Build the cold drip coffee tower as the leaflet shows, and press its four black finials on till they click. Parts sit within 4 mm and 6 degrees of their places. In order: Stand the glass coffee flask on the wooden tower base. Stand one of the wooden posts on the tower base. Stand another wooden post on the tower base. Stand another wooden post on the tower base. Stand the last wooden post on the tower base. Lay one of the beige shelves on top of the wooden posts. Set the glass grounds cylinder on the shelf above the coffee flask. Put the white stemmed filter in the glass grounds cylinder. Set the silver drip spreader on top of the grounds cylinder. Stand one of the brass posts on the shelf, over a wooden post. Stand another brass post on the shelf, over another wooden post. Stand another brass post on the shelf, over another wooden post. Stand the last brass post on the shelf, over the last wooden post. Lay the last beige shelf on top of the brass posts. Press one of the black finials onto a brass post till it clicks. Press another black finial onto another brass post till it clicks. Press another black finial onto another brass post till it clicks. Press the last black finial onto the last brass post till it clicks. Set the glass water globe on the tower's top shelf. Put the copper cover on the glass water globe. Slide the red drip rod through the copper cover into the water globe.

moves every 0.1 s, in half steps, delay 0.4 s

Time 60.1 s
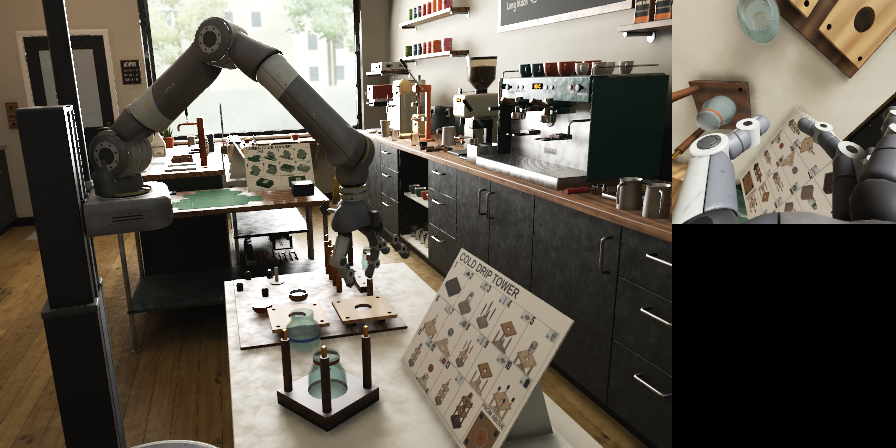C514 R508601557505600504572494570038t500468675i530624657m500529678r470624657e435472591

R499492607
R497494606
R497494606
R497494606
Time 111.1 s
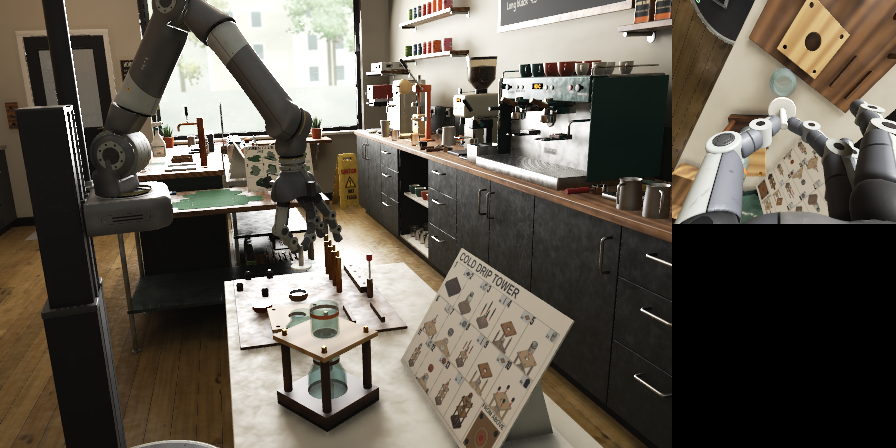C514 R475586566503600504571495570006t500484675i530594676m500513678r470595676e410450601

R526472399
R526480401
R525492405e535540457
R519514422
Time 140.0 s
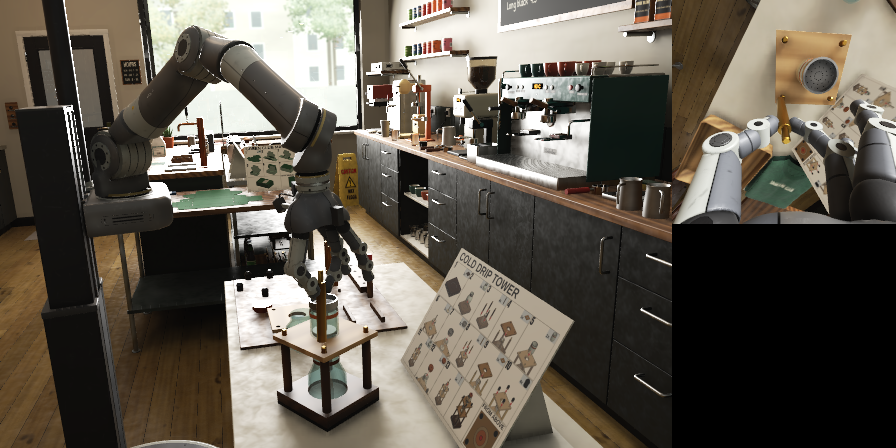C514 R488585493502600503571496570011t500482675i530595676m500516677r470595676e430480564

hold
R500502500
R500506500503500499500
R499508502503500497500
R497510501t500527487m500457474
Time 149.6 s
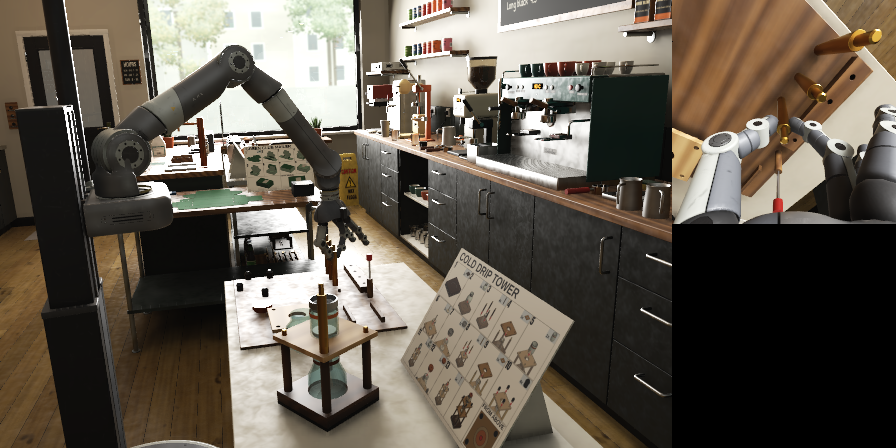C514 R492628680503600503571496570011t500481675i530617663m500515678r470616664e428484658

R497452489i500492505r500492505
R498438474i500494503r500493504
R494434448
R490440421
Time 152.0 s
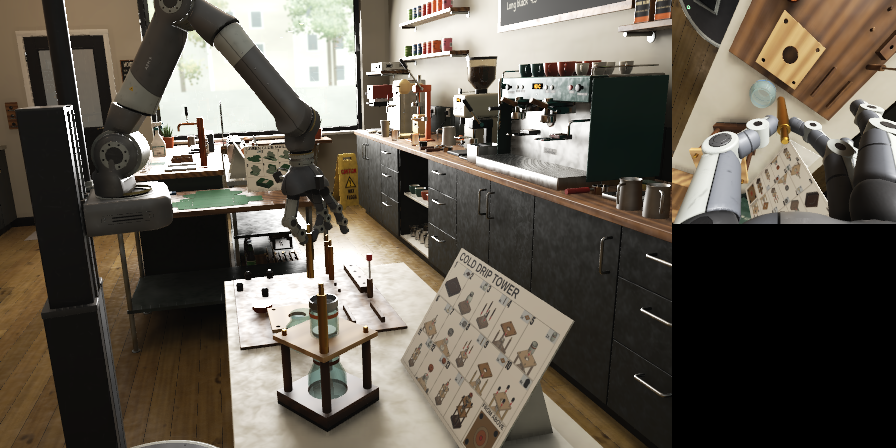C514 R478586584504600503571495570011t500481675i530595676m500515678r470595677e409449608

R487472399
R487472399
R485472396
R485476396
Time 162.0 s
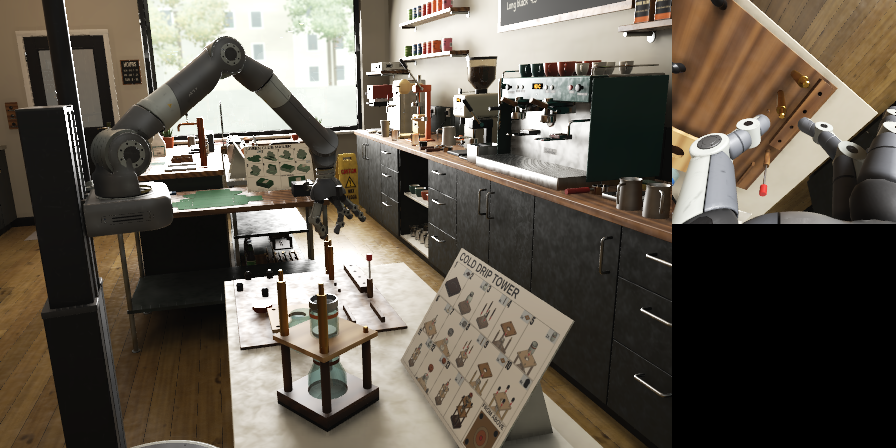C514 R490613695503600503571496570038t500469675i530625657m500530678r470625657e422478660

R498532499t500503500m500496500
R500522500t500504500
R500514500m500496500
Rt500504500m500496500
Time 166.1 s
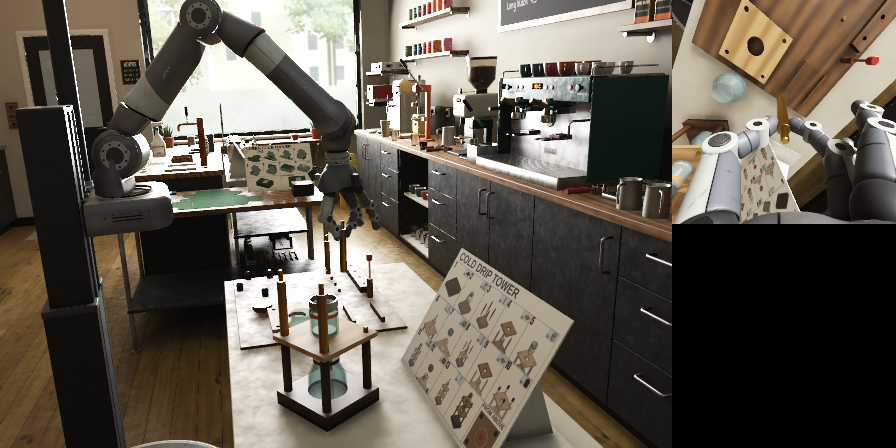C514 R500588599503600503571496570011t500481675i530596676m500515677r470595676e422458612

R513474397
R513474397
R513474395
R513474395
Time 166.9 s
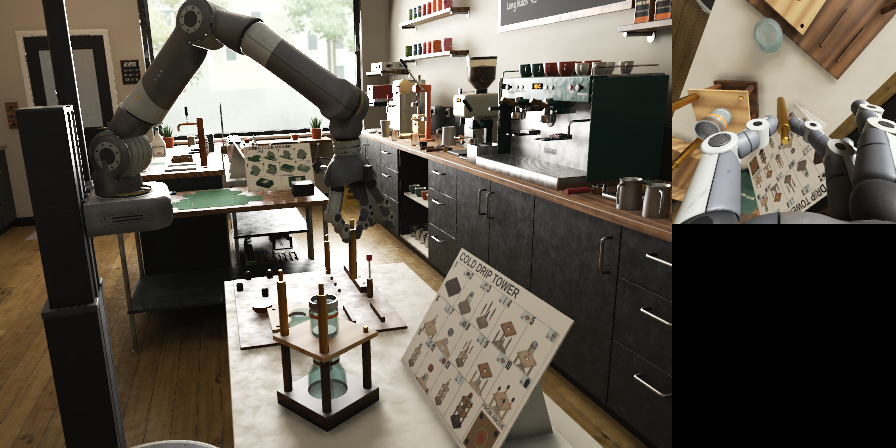C514 R505577553503600503571496570011t500481675i530596676m500515677r470595676e425462593

R513500403
R508520423
R505536445
R504544474
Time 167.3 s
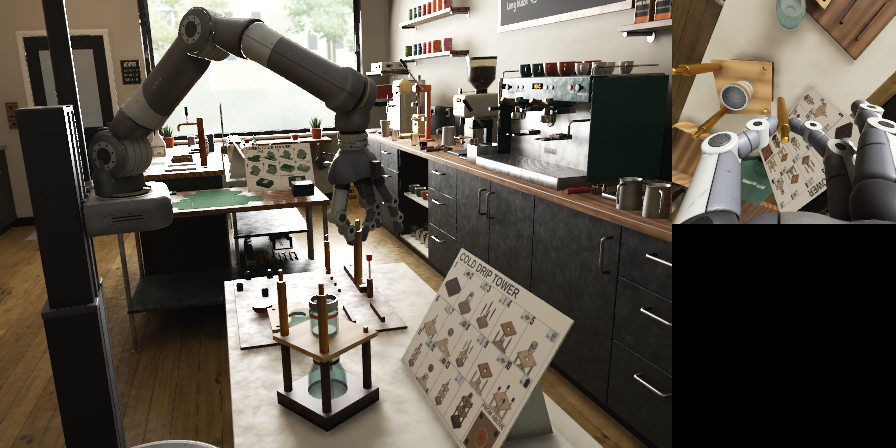C514 R507571529502600502571497570011t500481675i530596676m500515677r470595676e429468582

R502546492
R500536500
R499522502
R499510502
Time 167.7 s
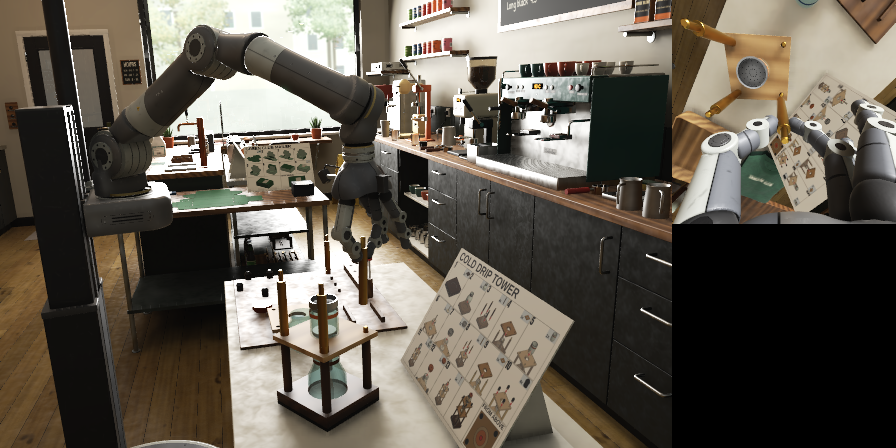C514 R509577514501600503571497570011t500481675i530596676m500515677r470595676e433479571

hold
hold
hold
R500500500
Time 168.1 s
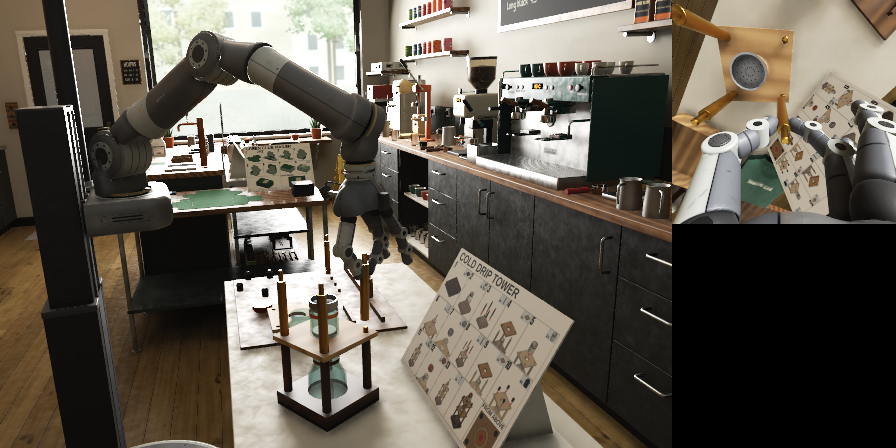C514 R509584513502600502571497570011t500481675i530596676m500515677r470595676e435482570

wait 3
R500502500501500498500
R499506502e503500503
R497508501503500499500e503502503
R499508502503500499500
R498508499
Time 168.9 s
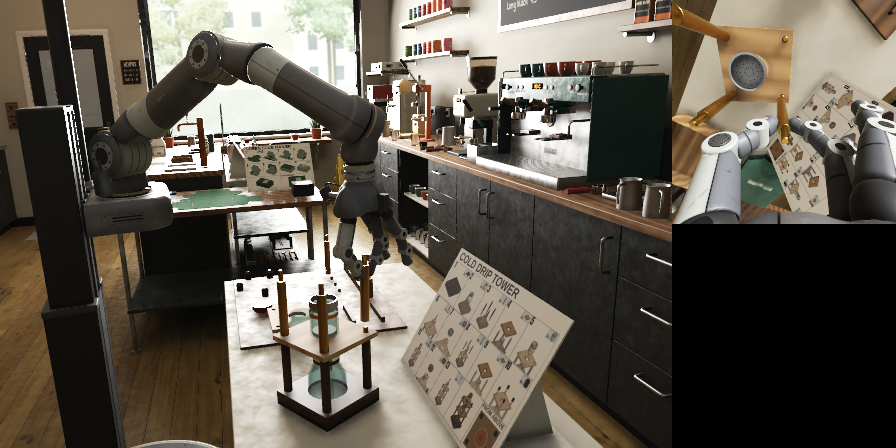C514 R509584513502600502571497570011t500481675i530596676m500515677r470595676e435482570

R498508499501500498500
R498508499
R500508500501500498500
R499510502
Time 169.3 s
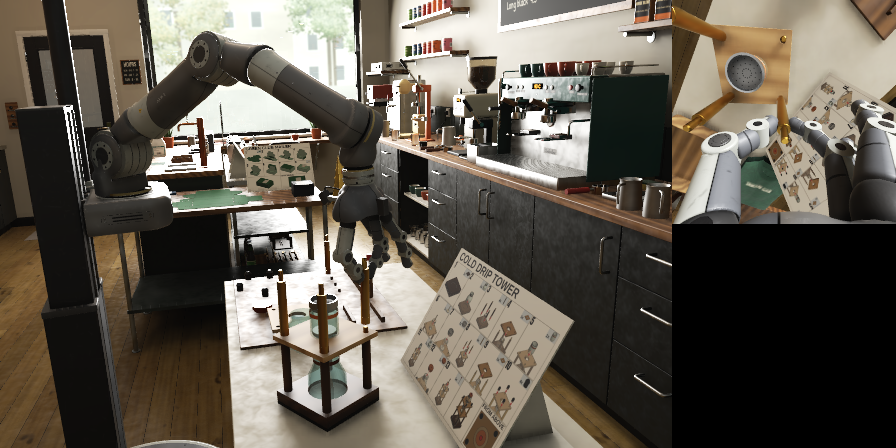C514 R509586514503600504571495570011t500481675i530596676m500515677r470595676e435482570

R499508502
R499508502
R500508500
R500508500
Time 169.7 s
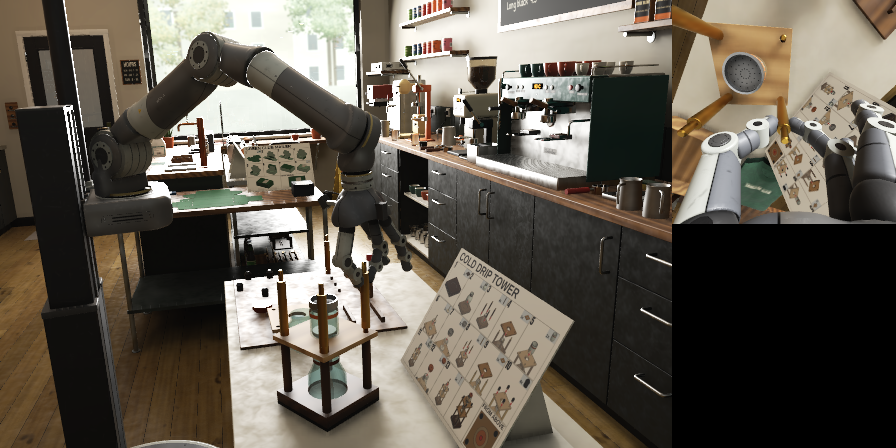C514 R509589514504600504571494570011t500481675i530596676m500515677r470595676e435483570

R500508500
R499506502
hold
hold
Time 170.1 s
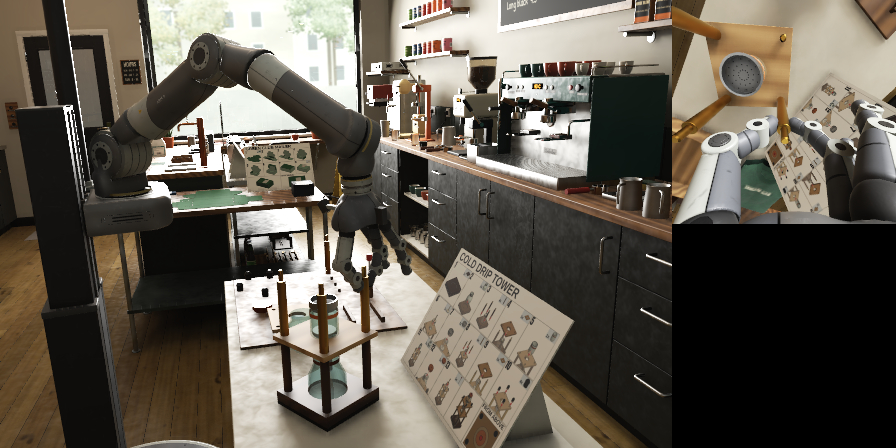C514 R509591514505600504571494570011t500481675i530596676m500515677r470595676e435483569

Rt500521491i500499500m500467483
Rt500507498m500488496
Rt500499500i500501500m500501500
Rt500498500i500501500m500502500
Rt500497500m500502500
Rt500496500m500503500
Rt500489500i500514492m500511500r500514493
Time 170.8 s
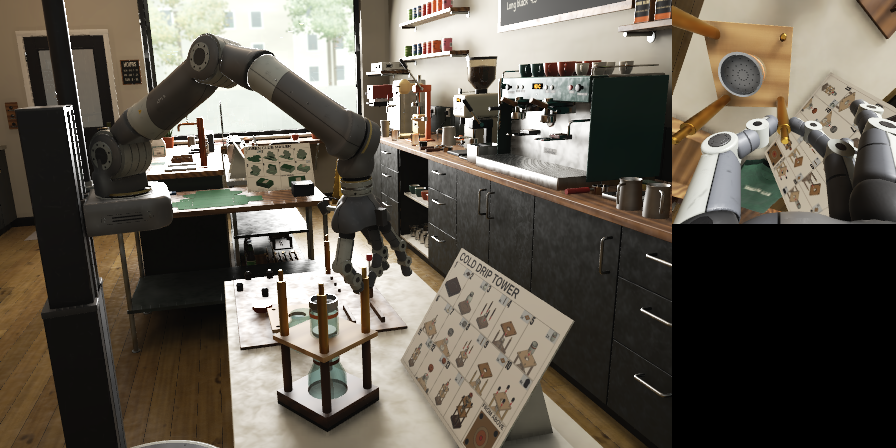C514 R509591514505600504571494570012t500480675i530595676m500516678r470595676e435483569

Ri500520487m500510500r500517491
Rt500495501i500520487r500517490
Ri500515489r500516489
R500486500i500509493r500513490
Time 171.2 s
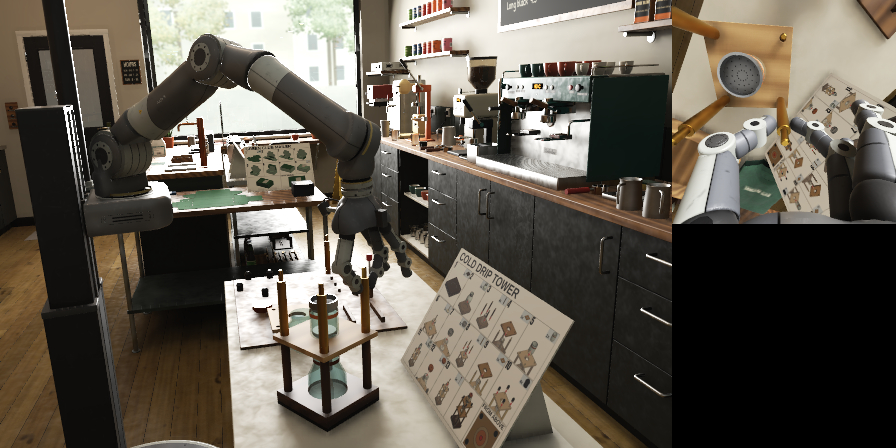C514 R509592514505600504571494570020t500477675i530597676m500520678r470595676e436484569

R500464500i500505495r500509493
R498444506i500503497
R496436518r500502498
R495444542t500499500m500501500
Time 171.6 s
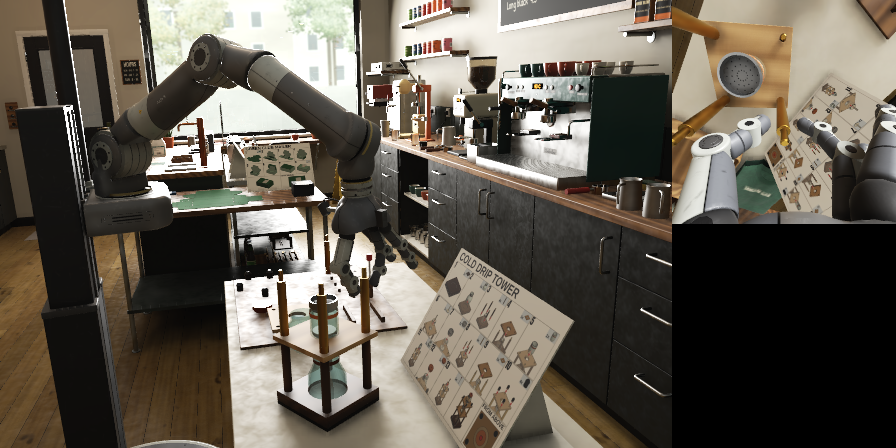C514 R509591514504600504571494570036t500470676i530620661m500528678r470618663e436484569

R491462573r500501499
R488480595r500504496
R487494603t500499500
R487504605r500504497
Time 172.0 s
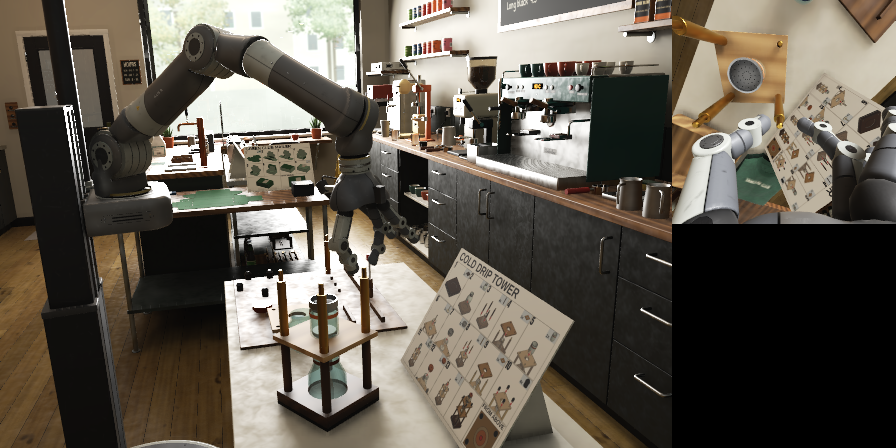C514 R508579517505600504571494570036t500470676i530624657m500529678r470623658e433478572

R486510603
R487512605r500502498
R486512607
R487512605501500503500
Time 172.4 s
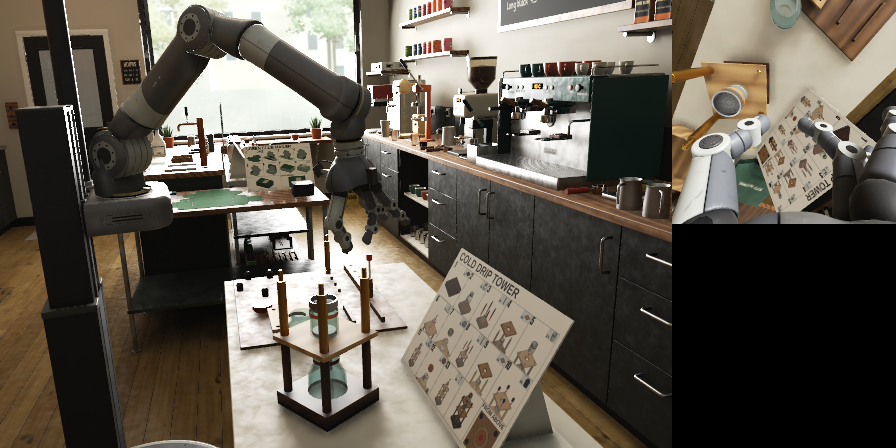C514 R506576538505600504571494570037t500469676i530624657m500529678r470622659e428467583

R487512605
R487514605
R487514605i500501500e488488551
R487512605
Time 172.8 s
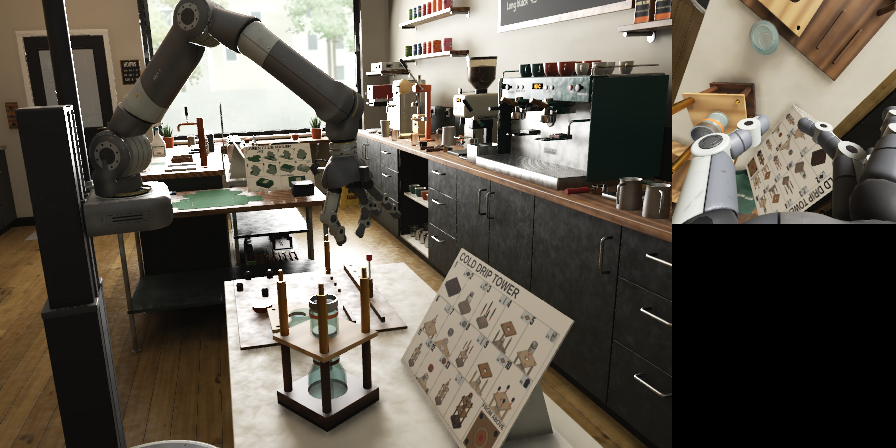C514 R503579561505600504571494570038t500469676i530624657m500529678r470625656e423460594

R485512604
R486512603
R487512603
R487512605
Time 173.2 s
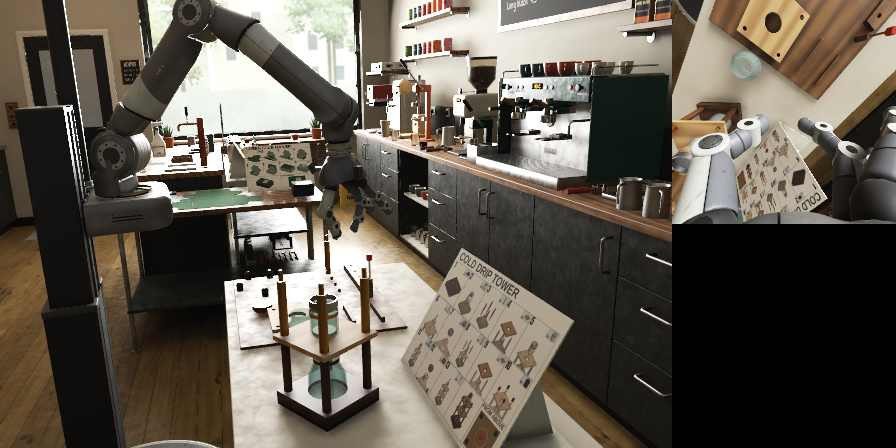C514 R501582585504600504571494570038t500469676i530625657m500529678r470625656e420457604

R486512607
R487512605
R487514603
R487514603499500502500
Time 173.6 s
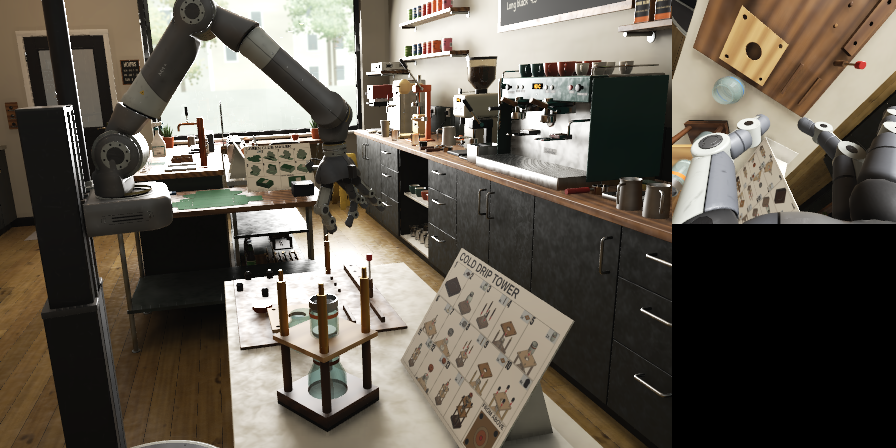C514 R498584608504600504571494570038t500469676i530625657m500529678r470625656e418455614

R485512604
R487512605
R487512605
R485514604
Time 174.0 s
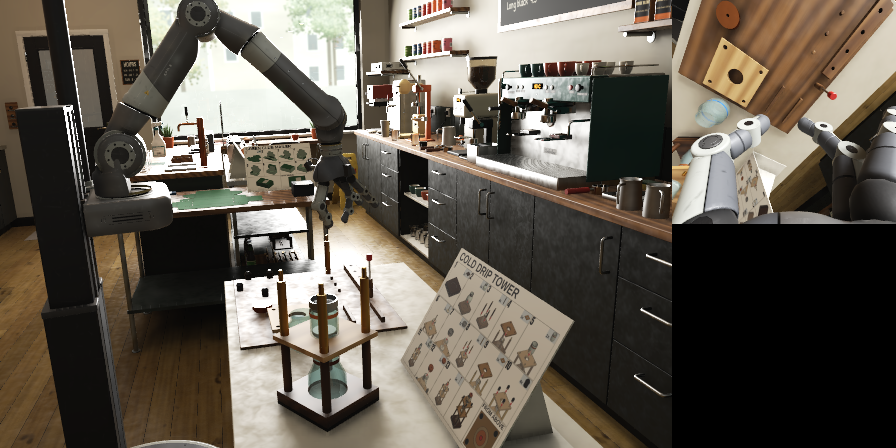C514 R495587631504600504571495570038t500469676i530625657m500529678r470625656e417455623

R487512605
R487512603
R487512605e495522555
R485514604
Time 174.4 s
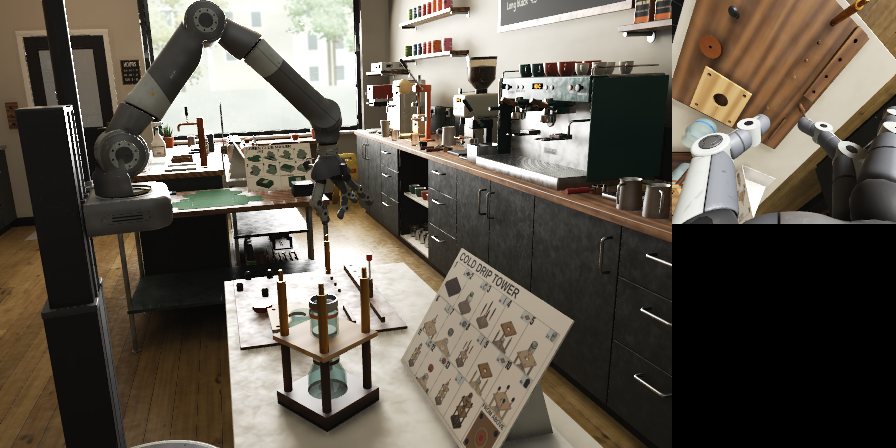C514 R493590655503600503572496570038t500469676i530625657m500529678r470625656e417458633

R485516604
R488520601
R489526599
R488538589
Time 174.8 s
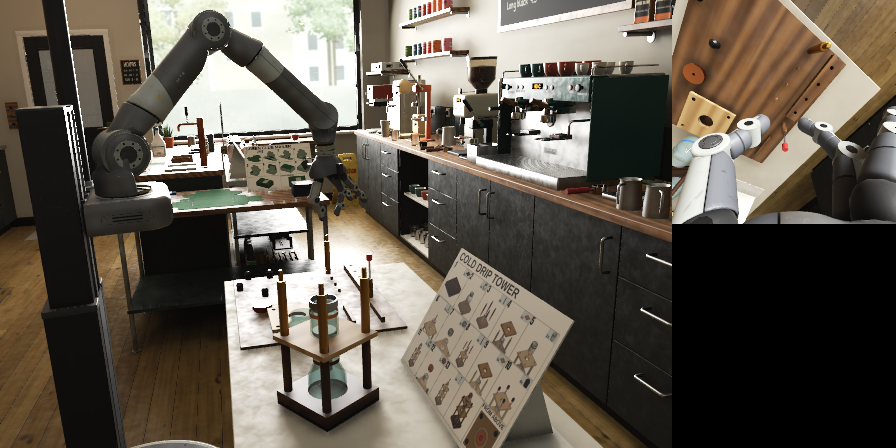C514 R490593678503600503572496570038t500469676i530625657m500529678r470625656e416462645

R489552572
R493556548
R497552522
R501542504
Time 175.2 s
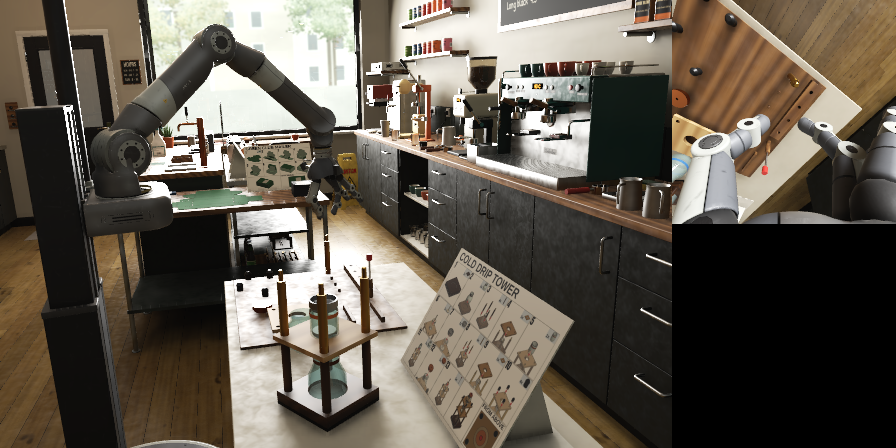C514 R488597698503600503572496570038t500469676i530625657m500529678r470625656e417470656

R501528498
R501516498
R501506498500500500500
hold
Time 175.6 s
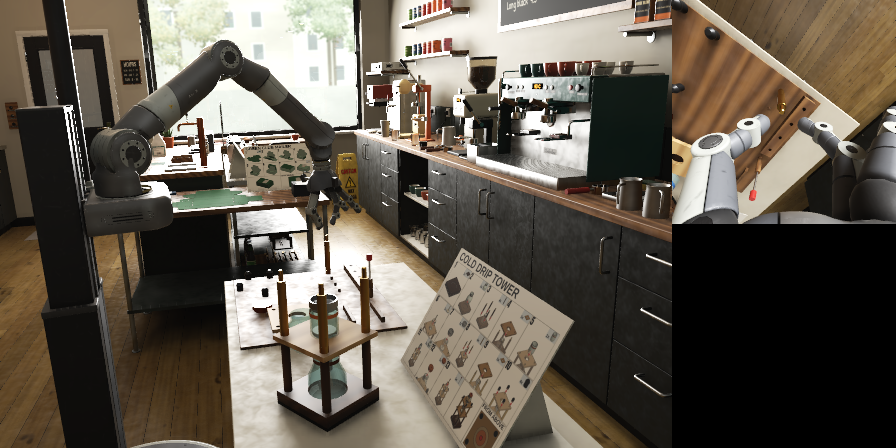C514 R486610710503600503571496570038t500469676i530625657m500529678r470625656e419479664

R500500500
hold
hold
R498524499
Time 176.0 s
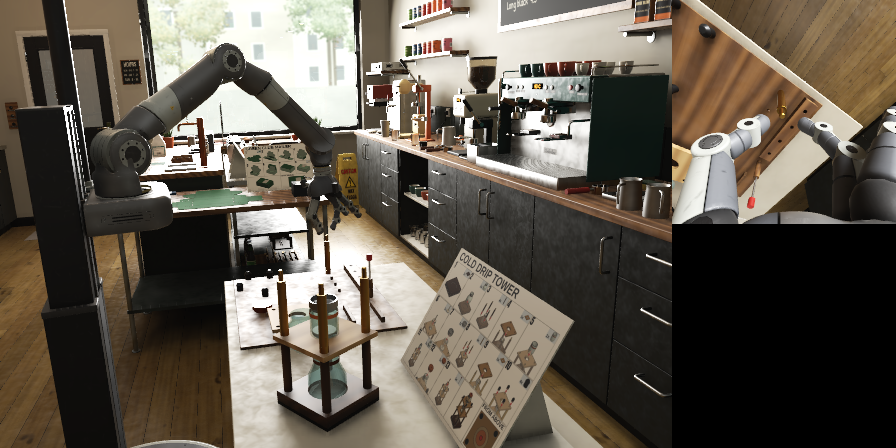C514 R487613710503600503571496570038t500469676i530625657m500529678r470625656e421482665

R496548499
R498554499
R500548500t500505500m500496500
R500536500t500506500m500495500
R498524499m500495500
R500512500t500506500m500495500
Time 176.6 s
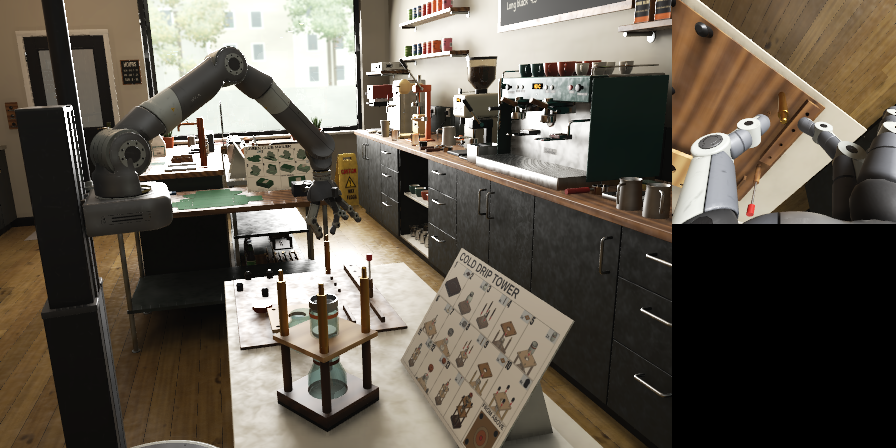C514 R486619710503600503571496570038t500468676i530625657m500529678r470625656e422485666

Rt500506500m500495500
Rt500506500m500495500
Rt500506500m500495500
Rt500505500m500495500
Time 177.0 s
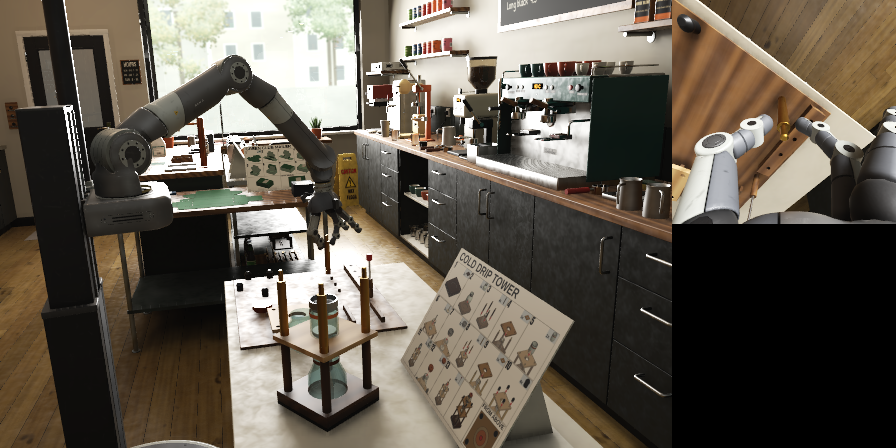C514 R486627710503600503571496570029t500473676i530625657m500525678r470625656e424490668

Rt500502500m500495500
Rt500510496i500498502m500484494r500496503
Rt500521490i500495505m500469484r500493506
Rt500530484i500492507m500458474r500493506
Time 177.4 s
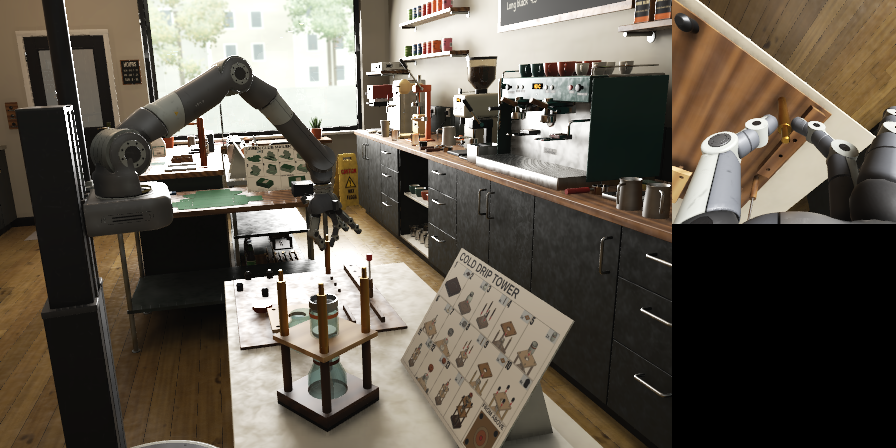C514 R486628710503600503571496570017t500480676i530625657m500519678r470625656e425490668

Ri500492507r500492506
Rt500529485i500492506m500458475r500492506
Ri500492506r500492506
R500496500i500493505r500492505
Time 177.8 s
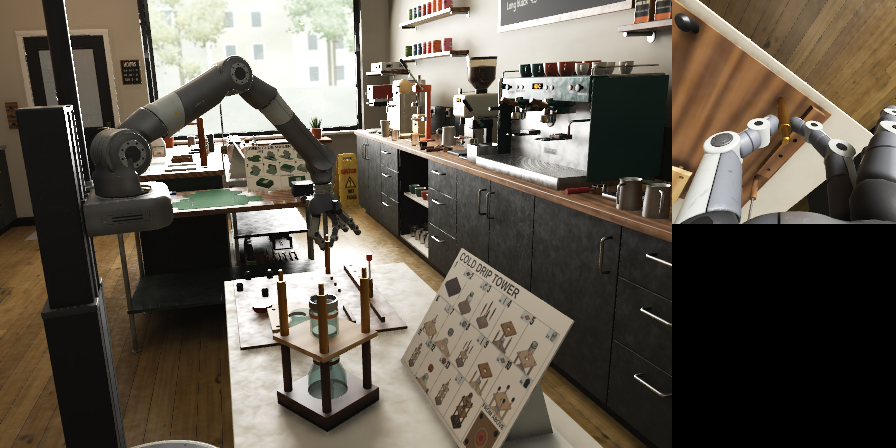C514 R486628710503600503571496570011t500482676i530621660m500517678r470620660e425490668

R500484500i500494504r500492505
R499470496i500497502r500492505
R499452485i500498501r500492505
R500436473i500498501r500493504
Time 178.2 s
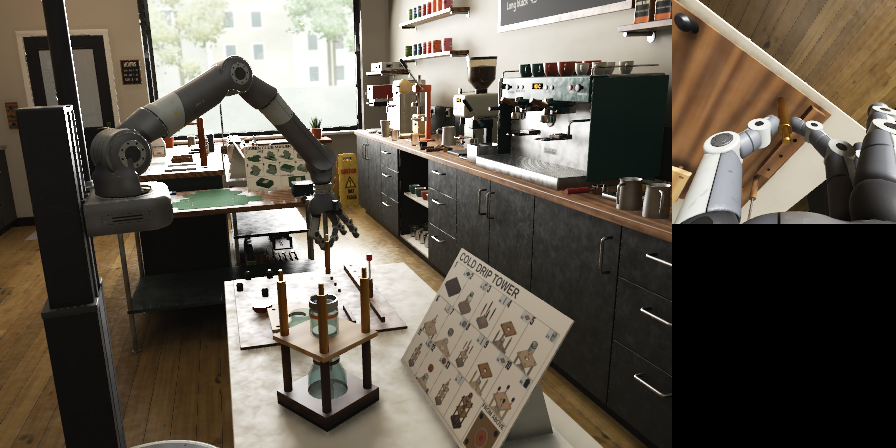C514 R486628710503600503571496570011t500483675i530612668m500516678r470611668e425490668

R503434446
R503442421i500496502
R503452406e488446452
R502462402i500496502r500499500
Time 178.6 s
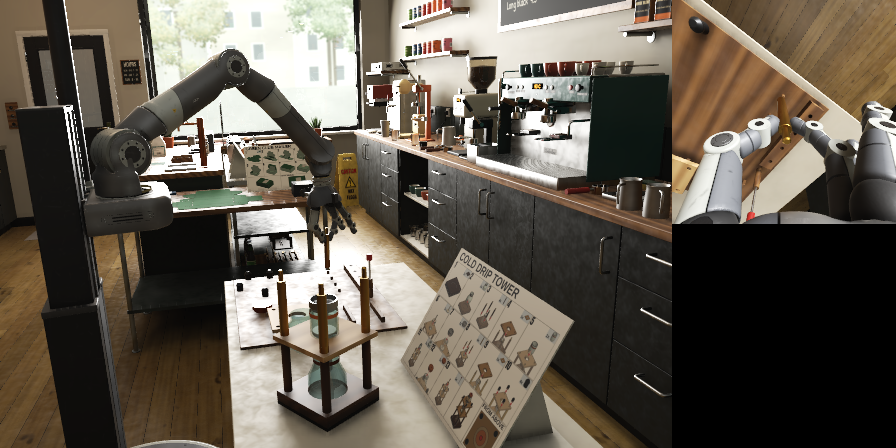C514 R486620708503600503571495570011t500483675i530607671m500517678r470601674e423485666

R503470400i500496502
R504472398i500496502r500498500
R504472396i500497501r500497501
R502474398i500497501
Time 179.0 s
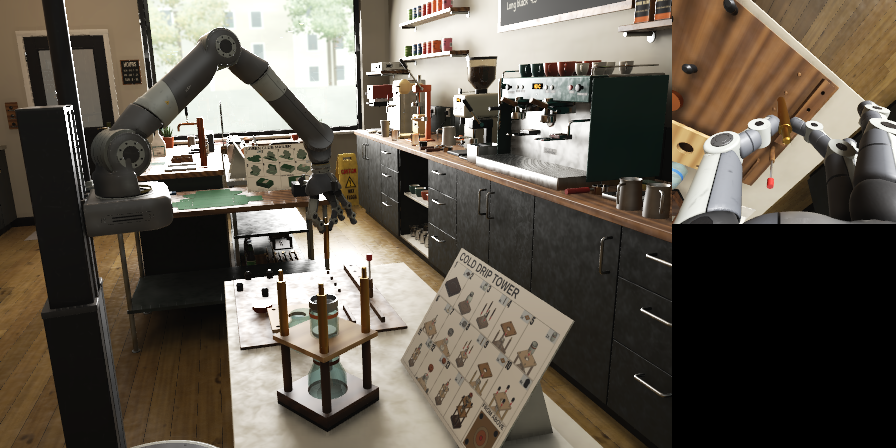C514 R486607690504600504571495570011t500483675i530603673m500517678r470598675e420472656

R501474399
R503474400i500497501
R504474398
R504474398500500500500
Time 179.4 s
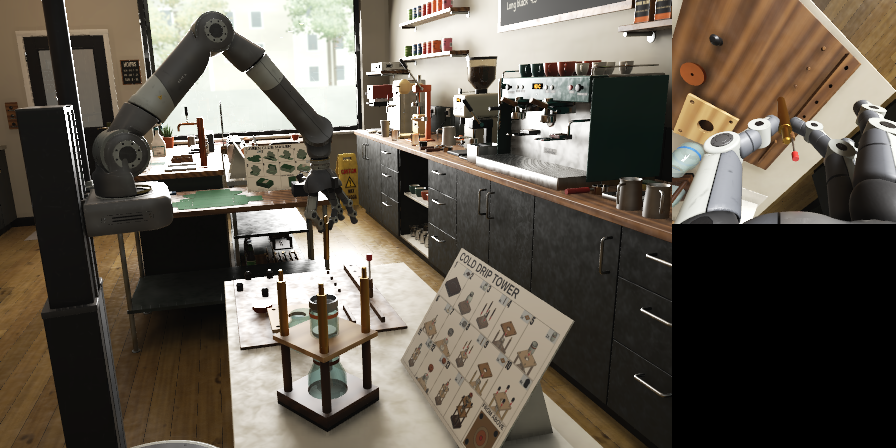C514 R487601667503600504571495570011t500483675i530598675m500517678r470595676e418463643

R504474398
R501474399
R501474399
R503472400
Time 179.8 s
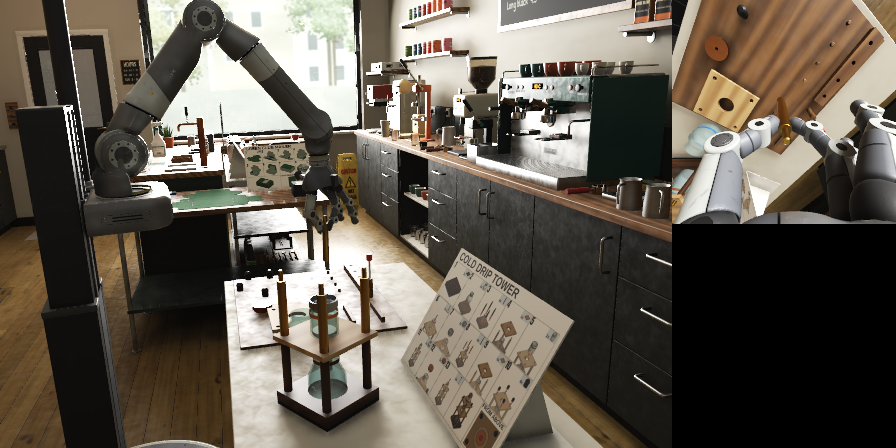C514 R487596645503600504571495570011t500483675i530595676m500517678r470594676e416457631

R504474398
R504474398
R503474400
R503474400
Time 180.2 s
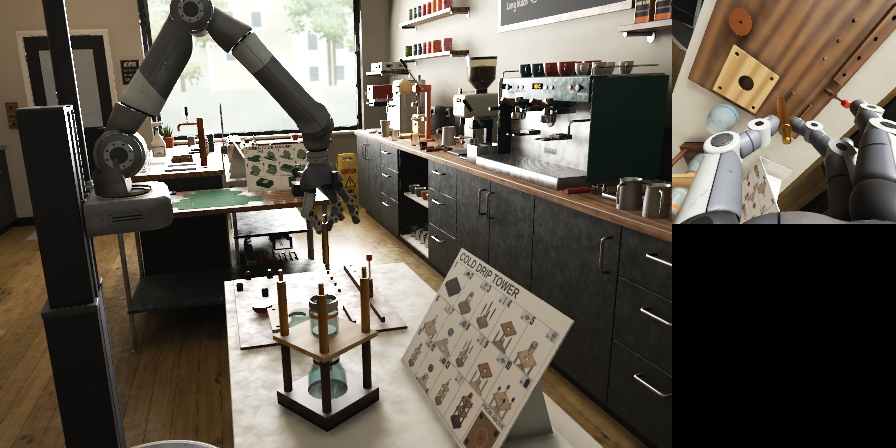C514 R487590622504600504571494570011t500483675i530595676m500517678r470594676e414453620

R502474398
R504474398
R504474398e500502473
R503474400e502504473
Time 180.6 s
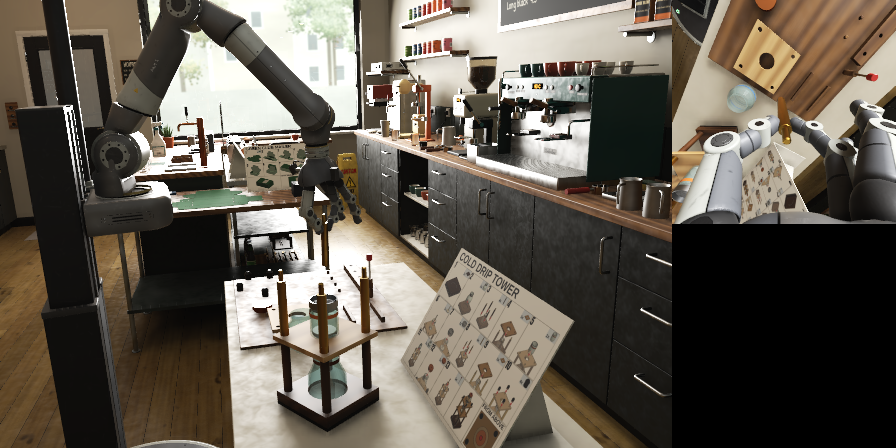C514 R487584600504600504571495570011t500483675i530595676m500517678r470594676e411450611

R501474399e504504468
R502474398e507506466
R504476398
R503480400
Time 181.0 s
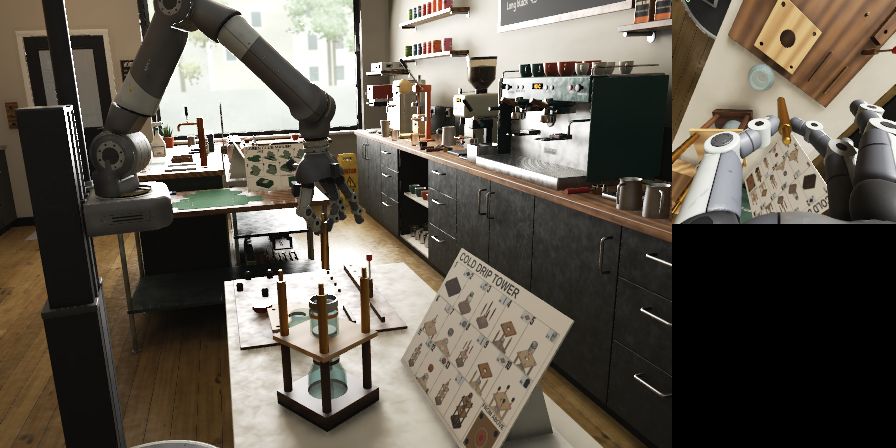C514 R488579580504600504571495570011t500483675i530595676m500517678r470594676e411450603

R503490400
R503502406
R501522427
R501538452
